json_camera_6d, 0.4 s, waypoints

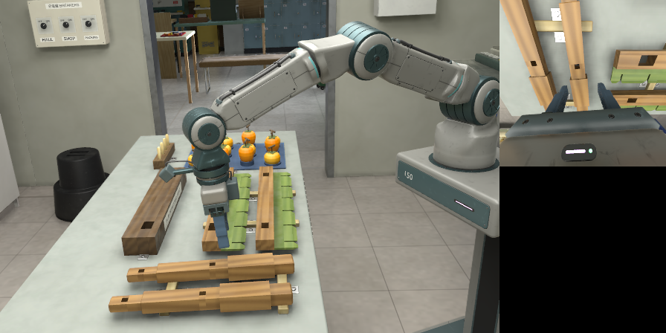R -53 135 997, 14 92 37, -5 -37 93, 58. Base. Camera 581, -5 -93 -36
{"arm": {"position": [-0.053, 0.135, 0.997], "rotation": [-0.988, 0.152, 0.003, -0.054, -0.368, 0.928], "gripper": 0.058}, "base": [0.000, 0.000, 0.000]}

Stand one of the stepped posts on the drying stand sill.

{"arm": {"position": [-0.057, 0.206, 1.013], "rotation": [-0.989, 0.146, -0.002, -0.054, -0.358, 0.932], "gripper": 0.058}, "base": [0.000, 0.000, 0.000]}
